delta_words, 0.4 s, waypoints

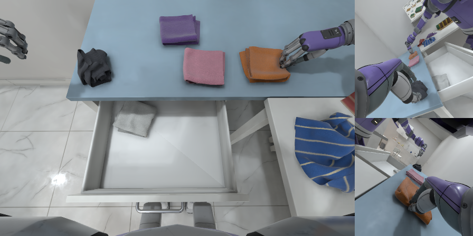R 370 409 356, -34 94 1, -94 -34 0, 0, tips 15 38 125, 20 53 126, 4 53 125, -13 48 122. L -381 268 258, 26 97 4, -96 26 -13, 34, tips 15 -22 124, 21 -71 125, 4 -71 125, -12 -72 122. Base. Head 0 69. Camera 1250, 0 93 36, 100 0 0

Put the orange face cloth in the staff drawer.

R up 6 tipnear 1t504536482i499477490m501491496r500499500 L up 1 tipaway 0t500501500r500500500 B500500500 E500499
